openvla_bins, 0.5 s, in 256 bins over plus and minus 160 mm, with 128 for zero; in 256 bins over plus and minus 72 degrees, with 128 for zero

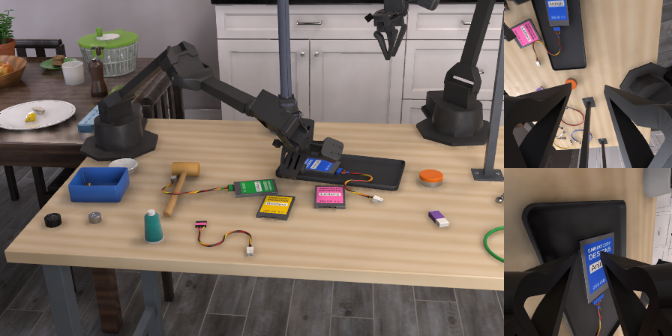R 126 -10 1630, 23 41 88, 32 -89 32, 30. L 335 -275 1581, 10 94 34, 47 -34 81, 40. Camera 1534, -4 -90 -44

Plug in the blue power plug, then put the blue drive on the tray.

111 94 105 128 128 127 205 129 128 128 128 128 127 255
